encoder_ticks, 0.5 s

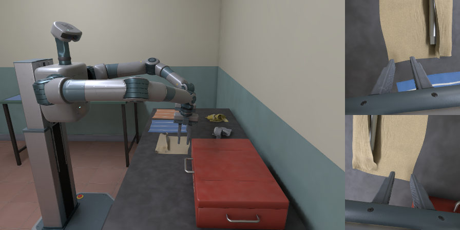R joints 95 14 -112 70 -72 73 -39, 695 -61 66, -9 5 -99, 100 0 -9, 38. L joints 98 22 -117 74 -69 71 -44, 695 147 65, -9 -5 -99, -100 0 9, 38. Torso joints 659. Base. Camera 685 -1274 625, -4 95 -31, 100 4 -1
3131,2207,777,2842,1231,2884,1608,38,3164,2298,716,2890,1258,2855,1543,38,659,0,0,2048

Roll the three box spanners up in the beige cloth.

3129,2207,773,2844,1220,2872,1613,38,3161,2295,715,2887,1247,2843,1544,38,659,0,0,2048
